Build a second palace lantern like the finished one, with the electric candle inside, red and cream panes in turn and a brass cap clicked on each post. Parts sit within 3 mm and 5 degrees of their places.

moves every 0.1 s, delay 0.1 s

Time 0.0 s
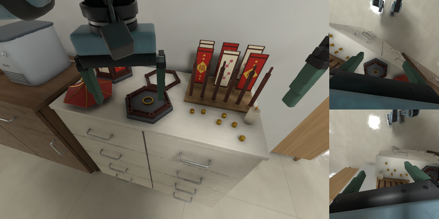C545 R570541296500600501400500491110e625485241 L485546302500600500400500492110e412503277 E496545

hold
R500497500 L500497500e500504503
R500490499e499489497 L500490499e501507506
R500483499501500500500e497480495 L500483499501500500500e502503507
R500477499e497474494 L500477499e503497505
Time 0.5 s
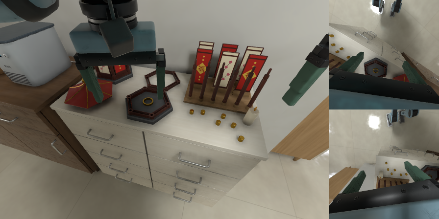C546 R570540297500600501400500491110e625486241 L485546303500600500400500492110e412507279 E496545

R500471499501500500500e496471493 L500471499e505491502
R500472499e496472494 L500472500e505488500
R500476499e496474495 L500476499501500501500e504486498
R500479500e497475496 L500479499e503486497
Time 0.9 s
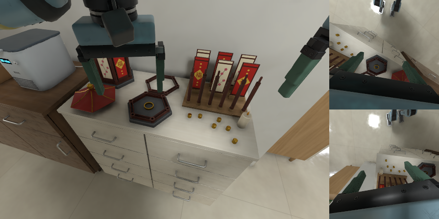C545 R570539301500600502400500491110e623485243 L484544307500600501400500492110e414515285 E496545

R500481500501500500500e497475496 L500481499e503485495
R500479500e496474495 L500480500e503484494
R500481500500500500500e495475496 L500482500e504485493
R500483500e495476498 L500484501e504487492
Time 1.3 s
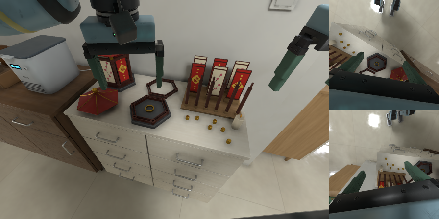C545 R569540308500600503400500491110e620485248 L484546314500600502400500492110e415518290 E496545

R500489501499500500500e494477500 L500489502499500500500e504489491
R500496503498500500500e494483503 L500497502498500500500e504496492
R500503503 L499505502e502505498
R500504502499500500500 L500504502499500500500
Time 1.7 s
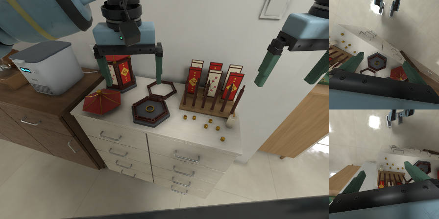C545 R568546318500600501400500491110e617484257 L483552324500600500400500492110e416523295 E496545

L500500501
hold
hold
L491499490e486491493
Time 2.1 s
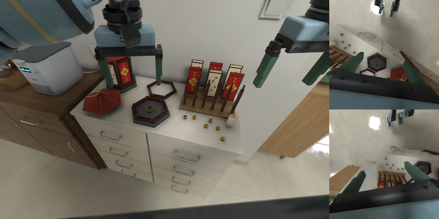C545 R568546317500600501400500491110e617484257 L483552323500600500400500492110e416524295 E496545

L481499481e471483485
L471498471e461477477
L465499464e456481473
L463499461e457492473
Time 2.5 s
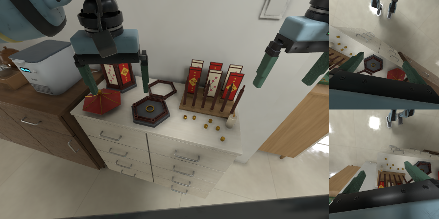C546 R568547317500600501400500491110e617484257 L474552314500600500400500492110e406518289 E496545

L464499461e459501474
L464498462e460504472
L463500462499500500500e461507470
L463499462e464506467
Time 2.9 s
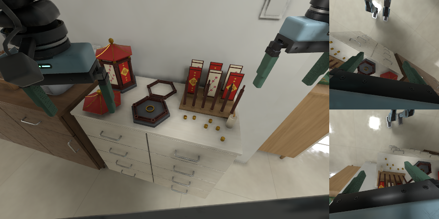C546 R568546317500600501400500491110e617484257 L458552297500600500400500492110e388517277 E496545

L464499462e466507465
L470499468
L477499477
L488499488
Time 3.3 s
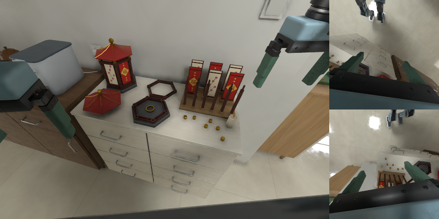C545 R568546317500600501400500491110e617484257 L444552282500600500400500492110e374520263 E496545

L496499496
hold
hold
hold
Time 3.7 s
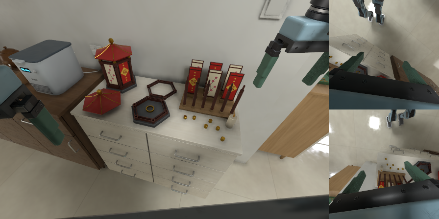C546 R568546317500600501400500491110e617484257 L441552280500600500400500492110e371521259 E496545

L500500500 B504503500
B511508501
B518513502
B526519502
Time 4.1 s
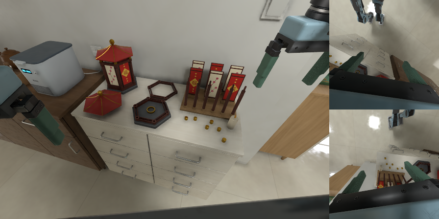C545 R568546317499600501400499491110e617484257 L441552280500600500400500492110e371521259 E496545

B533524503
B537527503
B542531504
B546534504
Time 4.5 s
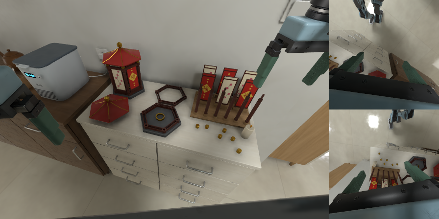C545 R568546317500600501400500491110e619484255 L441552280500600500400500492110e373521257 E496545

B547535504
B549536504
B549535504
B547534504
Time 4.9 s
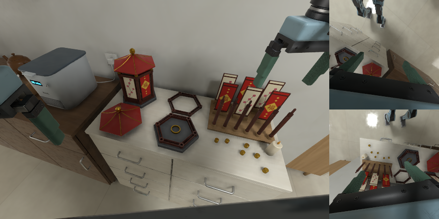C546 R568546317500600501400500491110e619484254 L441552280500600500400500492110e373521257 E496545

B544533504
B541531504
B537527503
B531522503
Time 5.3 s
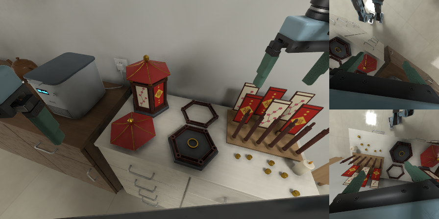C546 R568546317500600501400500491110e619484255 L441552280500600500400500492110e373521257 E496545

B524517502
B517512502
B509507501
hold
